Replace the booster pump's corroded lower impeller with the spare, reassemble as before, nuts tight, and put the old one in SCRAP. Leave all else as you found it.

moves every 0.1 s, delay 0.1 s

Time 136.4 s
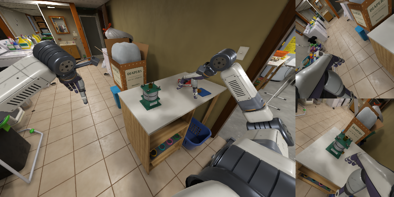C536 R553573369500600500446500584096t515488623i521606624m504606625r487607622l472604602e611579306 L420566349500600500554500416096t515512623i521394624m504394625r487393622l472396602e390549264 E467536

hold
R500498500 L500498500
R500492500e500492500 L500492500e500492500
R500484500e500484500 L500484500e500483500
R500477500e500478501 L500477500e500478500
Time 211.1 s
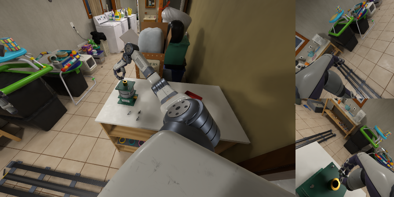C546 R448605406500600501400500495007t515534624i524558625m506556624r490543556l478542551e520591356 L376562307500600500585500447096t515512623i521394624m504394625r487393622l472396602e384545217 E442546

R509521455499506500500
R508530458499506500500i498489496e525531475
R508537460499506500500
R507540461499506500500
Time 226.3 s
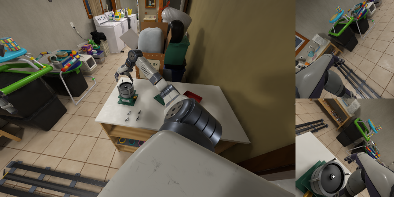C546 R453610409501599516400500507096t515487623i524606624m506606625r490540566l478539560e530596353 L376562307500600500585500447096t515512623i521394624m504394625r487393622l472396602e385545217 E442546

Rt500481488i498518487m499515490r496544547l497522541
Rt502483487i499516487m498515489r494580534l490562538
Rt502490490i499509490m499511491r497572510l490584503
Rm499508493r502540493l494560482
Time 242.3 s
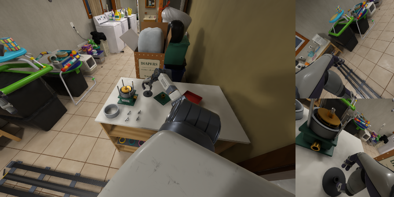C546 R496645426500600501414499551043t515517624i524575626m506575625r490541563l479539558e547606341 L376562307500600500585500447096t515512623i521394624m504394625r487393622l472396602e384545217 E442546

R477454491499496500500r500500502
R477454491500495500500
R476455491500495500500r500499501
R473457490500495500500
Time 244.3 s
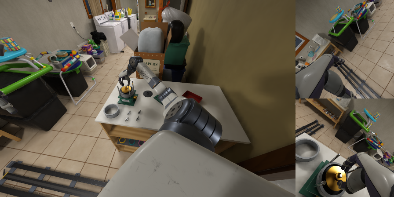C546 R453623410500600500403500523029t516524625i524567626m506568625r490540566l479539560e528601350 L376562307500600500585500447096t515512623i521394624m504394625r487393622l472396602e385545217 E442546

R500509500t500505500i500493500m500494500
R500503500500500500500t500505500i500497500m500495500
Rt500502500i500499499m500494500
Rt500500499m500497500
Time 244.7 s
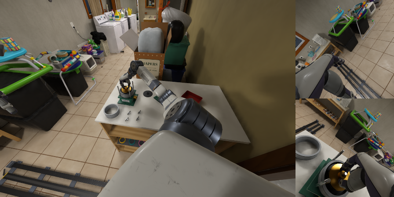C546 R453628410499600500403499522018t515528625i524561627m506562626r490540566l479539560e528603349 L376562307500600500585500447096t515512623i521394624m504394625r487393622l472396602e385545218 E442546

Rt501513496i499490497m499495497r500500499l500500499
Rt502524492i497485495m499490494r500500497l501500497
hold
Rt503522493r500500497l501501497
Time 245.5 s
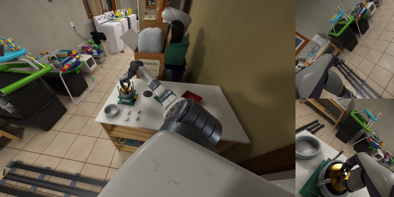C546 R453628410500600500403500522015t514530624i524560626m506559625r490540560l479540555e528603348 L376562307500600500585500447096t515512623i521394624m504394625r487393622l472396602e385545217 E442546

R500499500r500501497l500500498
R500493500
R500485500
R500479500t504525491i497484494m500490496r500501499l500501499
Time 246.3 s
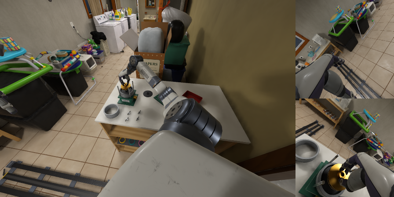C546 R453618410500600500403500522014t514531624i524560626m506559625r490542556l478541551e528600350 L376562307500600500585500447096t515512623i521394624m504394625r487393622l472396602e385545217 E442546

R502467498t505530487
R506477497500501500500
R513486494499503500500
R527493488499506500500e524508492
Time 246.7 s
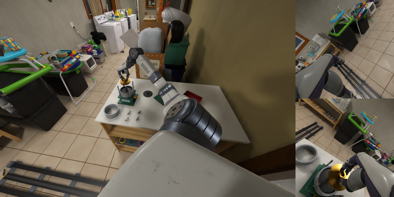C546 R454607409499600500403499523014t516531624i523561627m505558625r489543556l478542551e528595353 L376562307500600500585500447096t515512623i521394624m504394625r487393622l472396602e385545217 E442546

R540498482500508500500t502529488i498479491m500489494e536514485
R547504478500510500500e542518478
R550509476500511499500e542520473
R548517477499510499500e536524467
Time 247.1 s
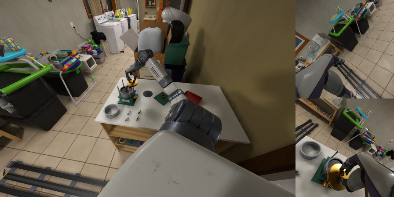C546 R471607401499600500407499536013t514532624i526560626m505558625r489543556l478542551e541601347 L376562307500600500585500447096t515512623i521394624m504394625r487393622l472396602e384545217 E442546

R546525479499509499500
R543529480499509500500
R543531480500509500500t507528488
R543532480500509499500
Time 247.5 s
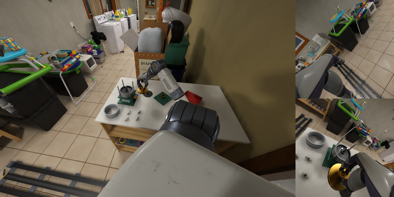C546 R491618392499600500413499549011t512532624i526560626m505558624r489543556l478542551e555611331 L376562307500600500585500447096t515512623i521394624m504394625r487393622l472396602e385545217 E442546

R543533480500509499500
R542532481500509500500
R542532481499509500500t508528489i494479491
R542531480499509499500
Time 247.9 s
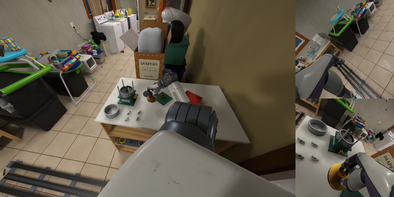C546 R509632384499600501420499560011t512533623i527560626m505558624r489543556l478542551e564620310 L376562307500600500585500447096t515512623i521394624m504394625r487393622l472396602e384545217 E442546

R541531481500509499500
R538531482500508500500t508528488i491478490m500492496
R533531484500507500500e500505460
R521528490500505500500
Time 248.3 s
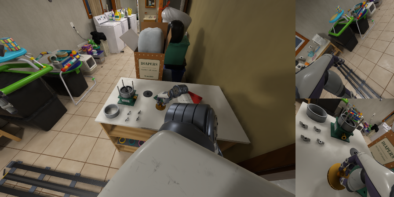C546 R526646376499600500428499570010t513533623i528560626m505556623r489543556l478542551e568623290 L376562307500600500585500447096t515512623i521394624m504394625r487393622l472396602e384545217 E442546

R509526496t509528488
R501520499
R499515500i492476489m501493497
R499507500
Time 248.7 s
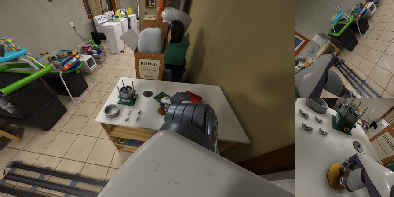C546 R530656374499600500430499572010t516532624i527561626m505555623r489543556l478542551e566625281 L376562307500600500585500447096t515512623i521394624m504394625r487393622l472396602e385545217 E442546

Ri491475489m500495498
R500501499i488475488
hold
R501502501t505522492i494480492m500497499
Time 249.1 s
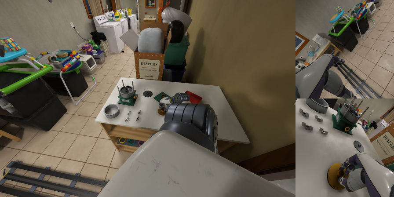C546 R530657374499600500430499572010t516532624i526561626m505554623r489543556l478542551e566625281 L376562307500600500585500447096t515512623i521394624m504394625r487393622l472396602e385545218 E442546

Rt501508498i498493498m500499500
R501503500t499499500i501501500m500502500
Rt499497500i502502500m500504501
Rt499495499i501504499m500506500
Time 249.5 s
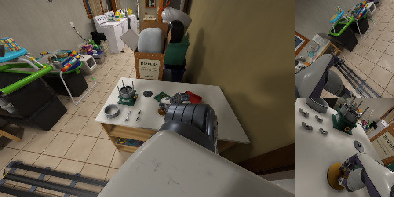C546 R530657374499600501430499572013t516531624i527563627m505554623r489543556l478542551e566625281 L376562307500600500585500447096t515512623i521394624m504394625r487393622l472396602e385545218 E442546

Rt500484499i500516498m501520501r500500503l501499504
R500500500t500475500i498529497m501531501r500499504l500499503
R499489501t500468501i498541497m501531503r500498507l501498506
R498477502t500473500i496531498m500531501r500499504l500500503
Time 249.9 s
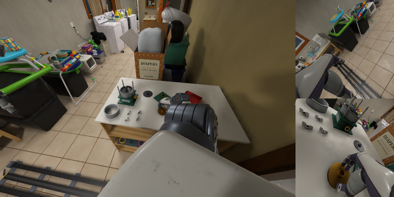C546 R530657374499600500430499572058t515510624i526586625m506581625r490542559l478540554e566625281 L376562307500600500585500447096t515512623i521394624m504394625r487393622l472396602e385545217 E442546

R490469504500497499500t500483498i498511500r500501503l500500503
R480466508501494499500i499500501r500500502l500500502
R469465514502491499500t500498499m500503499r500500502
R462467517502490499500e494496544
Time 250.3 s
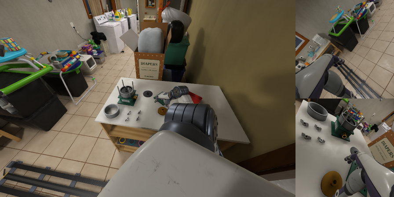C546 R524643377501600501426499568096t515488623i523606624m506606626r490541564l478540558e568623288 L376562307500600500585500447096t515512623i521394624m504394625r487393622l472396602e384545218 E442546

R459467518502489499500r500499501l501500501e490495547
R459466518502489499500
R460466517502489500500r500499501
R460466517502489500500
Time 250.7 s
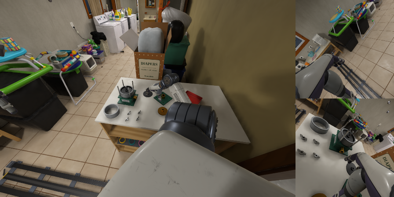C546 R507629385502600505416499555096t515488623i523606624m506606625r490540565l479540559e565620308 L376562307500600500585500447096t515512623i521394624m504394625r487393622l472396602e385545217 E442546

R460467518502489499500
R459467519503489499500
R456471519503488500500
R454478520502488500500
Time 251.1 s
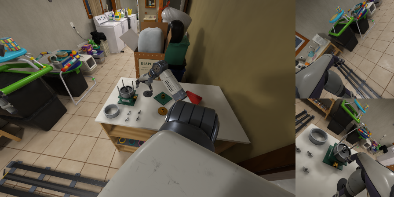C546 R489615393502600508408499540096t515488623i523606624m506606625r490540566l479540559e559611329 L376562307500600500585500447096t515512623i521394624m504394625r487393622l472396602e385545217 E442546

R452486521503487499500e471477537
R451493522503487499500
R450497522503486500500
R452499521503487500500
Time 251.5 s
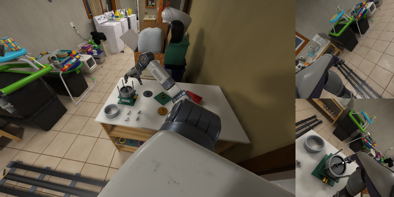C546 R469609402503599512402500522096t515488623i523606624m506606625r490540566l479540559e547601345 L376562307500600500585500447096t515512623i521394624m504394625r487393622l472396602e385545217 E442546

R459501517503489500500
R470502512502492500500
R484502506
R494501502501498501500
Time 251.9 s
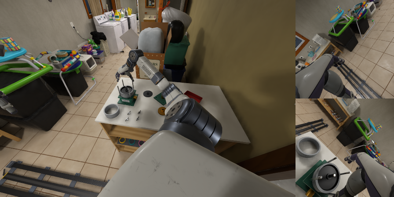C546 R454610409502599515400500508096t515488623i523606624m506606625r490540566l479540559e533595353 L376562307500600500585500447096t515512623i521394624m504394625r487393622l472396602e385545217 E442546

R499500500
hold
hold
hold
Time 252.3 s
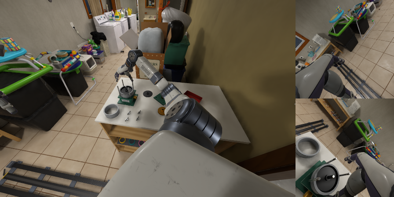C546 R453610409501599516400500507096t515488623i523606624m506606625r490540566l479540559e531595353 L376562307500600500585500447096t515512623i521394624m504394625r487393622l472396602e384545217 E442546

hold
hold
Rt500498500i500503499m500501500r500500501
Rt500490496i499511494m500508496r500501513l500499504
Rt499483490i498517489m499513492r498520538l499504526
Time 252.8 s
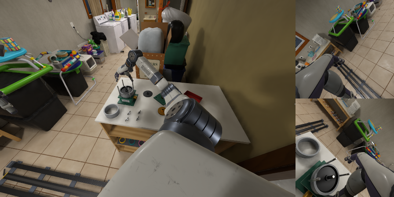C546 R453610409501599516400500507096t515486622i523608623m506607625r490540567l479540560e531595353 L376562307500600500585500447096t515512623i521394624m504394625r487393622l472396602e384545217 E442546

Rt502480486i498520485m498519487r497563545l495535544
Rt499486488m498513490r497580524l492578525
Rt500494493i500507492m499511491r500562501l492578494
Rt499498497r501532489
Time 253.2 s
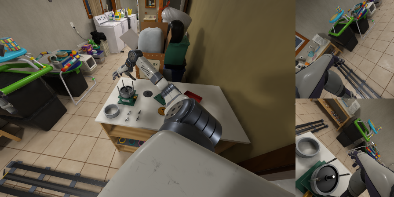C546 R453610409501599516400500507096t516465608i521628609m504626612r487610614l472598604e531595353 L376562307500600500585500447096t515512623i521394624m504394625r487393622l472396602e385545217 E442546

Ri500501499r501514493
R500502500t500503503i500496504m500495504r500499503l501499502
R500514500t500504505r500496504l501498503
R500529500t500504504i500495504m500495504r500494505l501498503
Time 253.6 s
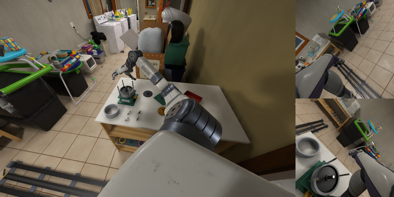C546 R453611409500599516400499507096t515465608i521627609m504628611r487627609l470622587e531595353 L376562307500600500585500447096t515512623i521394624m504394625r487393622l472396602e385545217 E442546

R500541500t500504504i500495504m500495504r500494504l501495505
R500545500t500504503i500496504m500495504r500494504
R500542500i500496504m500495504r500495504l501496504
R500537500500501500500t500503502i500495504m500495504r500495503l500496504
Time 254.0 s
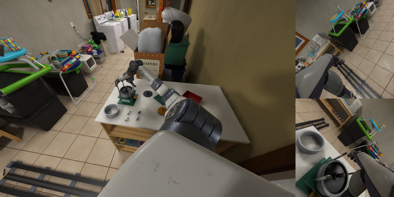C546 R453628409501599515400500507096t515471613i521622614m504621616r488619614l471617592e533601349 L376562307500600500585500447096t515512623i521394624m504394625r487393622l472396602e385545217 E442546

R500529499t500503501i500493504m500495503r500495503l500496504
R500520499t500503501i500493504m500495503r500495503l500495504
R499510500t500504502i500494503m500495503r500496503l500495504
Rt500504503i500501500m500496503r500496503l500496503
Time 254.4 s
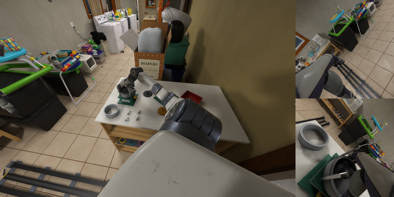C546 R453639409501599515400500507096t515475615i521615619m504615620r488613618l472611597e533605346 L376562307500600500585500447096t515512623i521394624m504394625r487393622l472396602e385545217 E442546

Rt500504503m500496503r500495503l500496503
Rt500505503m500495503r500494502l501493505
Rt500502501m500495503r500494501
Rt500505502i500496502m500498500r500499501l500498501
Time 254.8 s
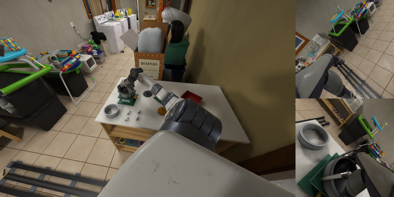C546 R453639409501599516400500507096t515479619i521616619m504610624r488607621l472604602e533605346 L376562307500600500585500447096t515512623i521394624m504394625r487393622l472396602e385545217 E442546

Rt500515504i500491503m500496500
Rt500525506i499486505m500492501r500501500
Rt500527505i499484505m500489501
Rt500524504m500486502r500494501
Rt500523504i500483506
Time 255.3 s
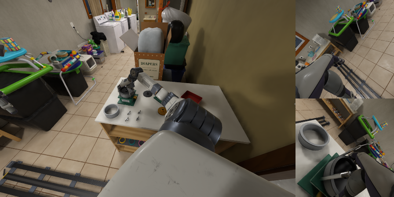C546 R453639409501599515400500507096t515486621i521614619m504612623r488608621l472604602e533605346 L376562307500600500585500447096t515512623i521394624m504394625r487393622l472396602e384545218 E442546

hold
hold
R501493500
R501485500t498522503
R500477500
